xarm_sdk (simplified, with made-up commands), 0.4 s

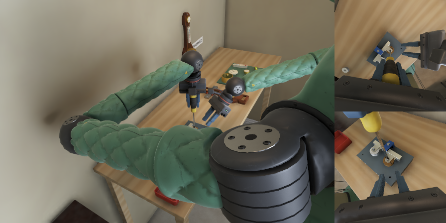R 637 -136 72, 19 64 -74, 96 -28 0, 30. L 655 -73 193, 1 0 -100, -65 -76 -1, 29. Camera -56 457 848, 69 -38 -61, -55 -83 -10
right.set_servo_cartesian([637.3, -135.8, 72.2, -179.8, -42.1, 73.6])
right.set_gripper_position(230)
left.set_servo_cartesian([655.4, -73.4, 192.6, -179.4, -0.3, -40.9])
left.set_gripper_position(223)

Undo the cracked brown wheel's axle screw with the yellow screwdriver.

left.set_servo_cartesian([655.9, -72.4, 190.9, -179.6, -0.3, 9.1])
left.set_gripper_position(0)
